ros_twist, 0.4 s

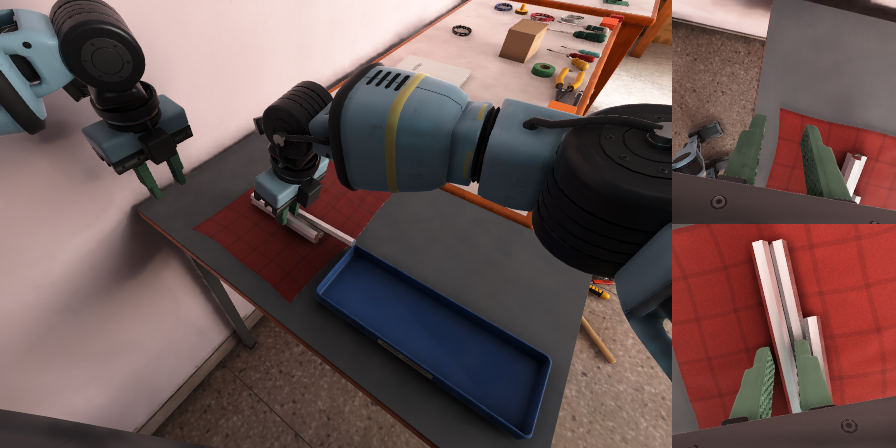R 563 149 34, 12 23 -97, 87 -50 -2, 19. L 533 326 110, 6 12 -99, 87 -50 -1, 31. Base. Head 8 50. Camera 212 11 441, 64 9 -77, 14 -99 0

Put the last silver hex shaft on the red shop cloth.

right_twist: {linear: {x: 0.112, y: -0.103, z: 0.065}, angular: {x: 0.12, y: -0.18, z: 0.03}}
right_gripper: {position: 0.022}
left_twist: {linear: {x: 0.000, y: 0.000, z: 0.000}, angular: {x: 0.00, y: 0.00, z: 0.00}}
left_gripper: {position: 0.031}
cmd_vel: {linear: {x: 0.000, y: 0.000}, angular: {z: 0.000}}
head: {pan: 0.00, tilt: 0.00}
